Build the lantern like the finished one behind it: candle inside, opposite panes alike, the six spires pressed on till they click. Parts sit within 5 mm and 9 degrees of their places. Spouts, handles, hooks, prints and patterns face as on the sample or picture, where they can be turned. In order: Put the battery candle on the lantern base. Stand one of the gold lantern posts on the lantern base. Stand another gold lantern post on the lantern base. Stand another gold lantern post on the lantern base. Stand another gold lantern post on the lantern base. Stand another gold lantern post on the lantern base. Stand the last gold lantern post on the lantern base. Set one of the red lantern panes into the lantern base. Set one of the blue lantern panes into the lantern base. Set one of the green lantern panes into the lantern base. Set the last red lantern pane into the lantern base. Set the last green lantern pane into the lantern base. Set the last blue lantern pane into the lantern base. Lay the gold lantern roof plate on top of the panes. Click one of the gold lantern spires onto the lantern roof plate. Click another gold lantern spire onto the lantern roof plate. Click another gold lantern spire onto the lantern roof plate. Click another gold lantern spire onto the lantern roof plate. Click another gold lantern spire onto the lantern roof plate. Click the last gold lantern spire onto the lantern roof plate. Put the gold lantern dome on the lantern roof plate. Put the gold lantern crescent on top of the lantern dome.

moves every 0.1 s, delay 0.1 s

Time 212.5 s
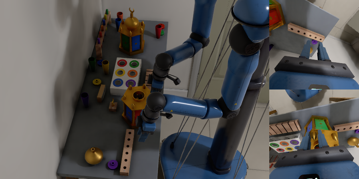C547 R523812528483599501490500401027e583773587 L507808462476597496510498401027e597773475

R500479500 L477505500500500502500
R500475502500499500500 L466507500500500503500
R499480507500498500500 L457508499500500504500
R498490514501497500500 L453509499500500505500
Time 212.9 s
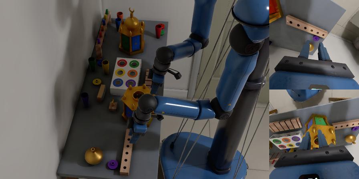C547 R523803528483598501491499400027e582773586 L496811462473596496510499401034e590773474

R497501526501494501500 L451510500500500505500
R496509536500490501500 L451510500500500505500
R495514541500489501500 L452509500500500505500
R493517541500489502500 L453510500500500505500
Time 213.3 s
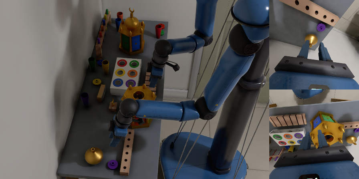C547 R522805541482598499502500400027e588772591 L474815461466594496510499401034e574771473

R486520534500489502500 L456511500500500505500
R478523525500489502500 L461512499500500504500
R472527517501489503500 L473516499500501503500
R470529512501490503500 L485518500
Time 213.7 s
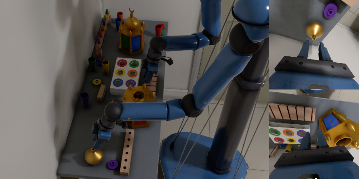C547 R514814555480598496519500402027e598770591 L456821461461592496510500401034e559766471

R473526508500491503500 L494515500500500501500
R479520506500493502500 L498509500
R486513504500495502500
R492508502
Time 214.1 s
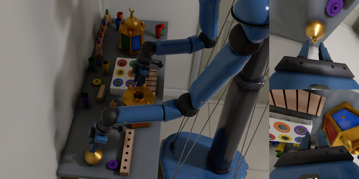C547 R503825559477597493532501405027e593772586 L453826461460592496510500400034e555764471

R496504500 L501500500
hold
hold
hold
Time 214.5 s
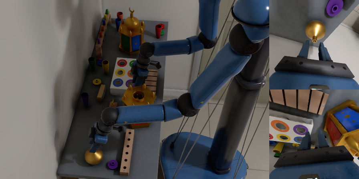C547 R502827559477597493532501405027e592772586 L453827461460591496510500400034e556764471

hold
L501503500
R500499500500499500500 L501507500
L500512500
R500500500500500500500 L500514500
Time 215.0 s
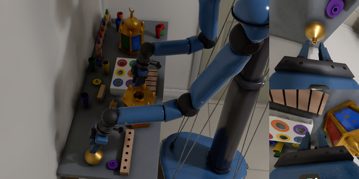C547 R502826559477597493533501406027e592772586 L453829461460592496510500400034e556764471

L500511500
L500506500
L500503500
hold
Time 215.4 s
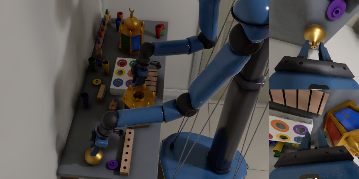C547 R502827559477597493533501406027e592772586 L453833461460592496510500400034e555763471

hold
L500499500500500501466
hold
hold
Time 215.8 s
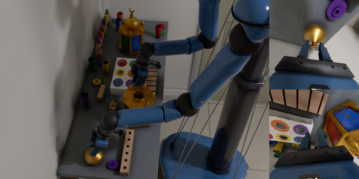C547 R502827559477597493533501406027e592772586 L453833461459591496510500400031e555764471

hold
hold
hold
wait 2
L500494500
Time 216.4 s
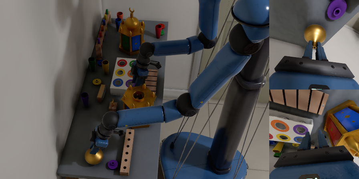C547 R502827559477597493533501406027e592772586 L453833461459591496510500400016e555764471

L501486501
L504476505
L509469512
L515467522
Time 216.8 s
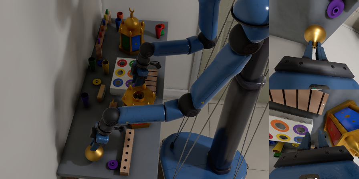C547 R502827559477597493533501406027e592772586 L455824464459591496510500400016e559765472

L521468530500499500500
L524470534
L525471535
L524472535
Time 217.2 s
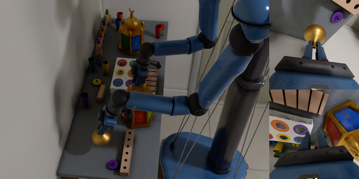C547 R502827559477597493533501406027e592772586 L465810478459591496511500401016e568769476

L524472536
L525473536
L525473536
L524472536
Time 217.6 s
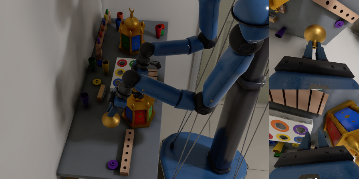C547 R502827559477597493533501406027e592772586 L476798493459591496511500401016e574770480

L524472536500500501500
L526474536
L528477536
L531483536
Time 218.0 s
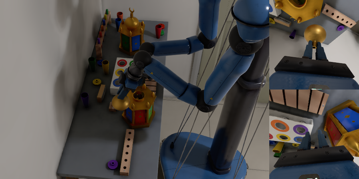C547 R502827559477597493533501406027e592772586 L488787509458591495511500401016e577771483

L534489535
L533496531500501499500
L530502526
L522509518
